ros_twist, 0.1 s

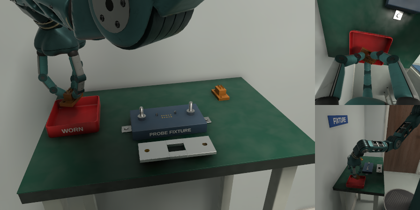R 315 516 79, 0 0 -100, -98 -19 0, 18, tips 0 -16 152, 15 9 152, -16 9 152. Base. Camera -102 129 326, 81 34 -48, 37 -93 -4

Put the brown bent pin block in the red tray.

twist: {linear: {x: 0.000, y: 0.000, z: -0.011}, angular: {x: 0.00, y: 0.00, z: 0.00}}
gripper: {position: 0.003}
thumb: {thumb_x: 0.000, thumb_y: 0.000, thumb_z: 0.000}
index: {index_x: 0.000, index_y: 0.000, index_z: 0.000}
middle: {middle_x: 0.000, middle_y: 0.000, middle_z: 0.000}
cmd_vel: {linear: {x: 0.000, y: 0.000}, angular: {z: 0.00}}
